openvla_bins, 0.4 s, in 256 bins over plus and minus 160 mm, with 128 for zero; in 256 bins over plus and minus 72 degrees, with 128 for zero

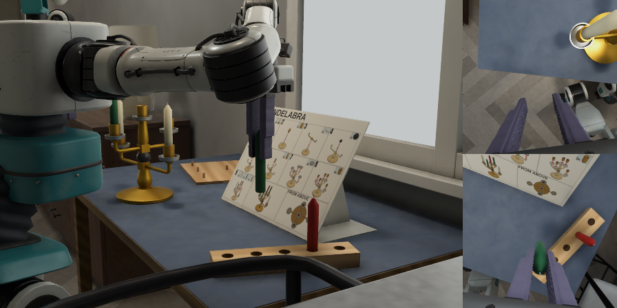R 56 -5 1036, 1 98 19, 68 13 -72, 19. L -468 -113 1519, 0 98 19, 70 14 -70, 44. Base. Camera 401, 0 -98 -19

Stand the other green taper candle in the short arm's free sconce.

95 85 183 128 115 125 0 128 128 128 128 128 128 88 128 128 128
